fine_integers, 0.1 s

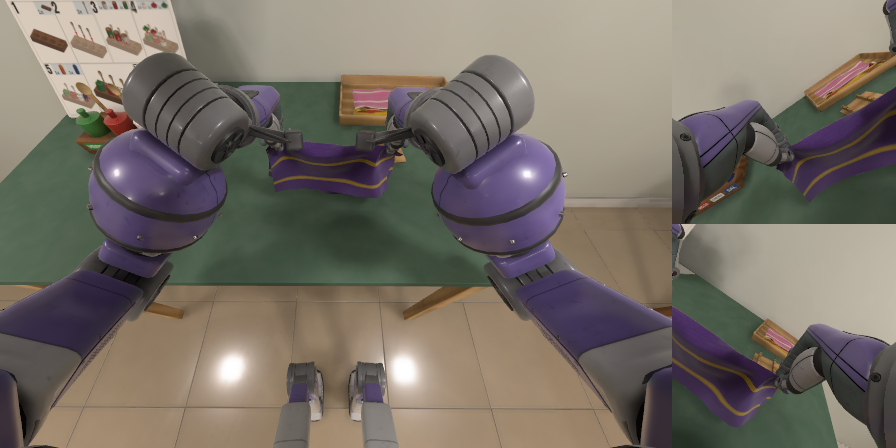R 491 -99 174, 29 -1 -96, 96 -2 29, 0, tips 14 37 125, 19 50 125, 5 50 127, -12 47 122. L 495 105 173, 29 -1 -96, -96 2 -29, 0, tips 16 -40 125, 19 -53 126, 5 -49 126, -13 -47 122. Base. Head 0 60. Camera 161 0 451, 50 0 -87, 0 -100 0
49101,-9925,17356,20847,20369,3039,0,1404,3706,12491,1891,4977,12508,533,5049,12658,-1204,4660,12170,49519,10544,17325,-20440,20841,-3141,0,1644,-3959,12536,1857,-5327,12608,485,-4861,12630,-1251,-4663,12171,0,0,0,-4,10479

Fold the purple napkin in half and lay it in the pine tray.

49642,-10025,18469,20697,20221,3295,0,1864,6817,11103,1966,3327,11727,487,3989,12055,-1204,4653,12170,50060,10543,18438,-20289,20689,-3390,33,1898,-7182,10985,1972,-3366,11726,495,-3780,11998,-1250,-4734,12169,5,-5,0,0,10477
